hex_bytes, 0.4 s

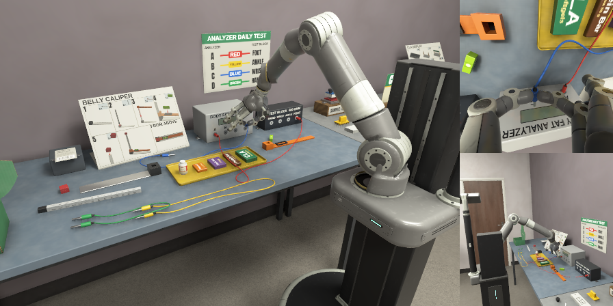R 73 499 1347, -34 91 24, -87 -21 -45, 6, tips 0 -18 159, 30 96 176, 0 11 160, -30 94 176. Base. Camera 604, 0 43 90, 100 1 0

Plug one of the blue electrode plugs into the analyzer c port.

757783B0480084B802FFF800800800800800800800800800800800800800800800
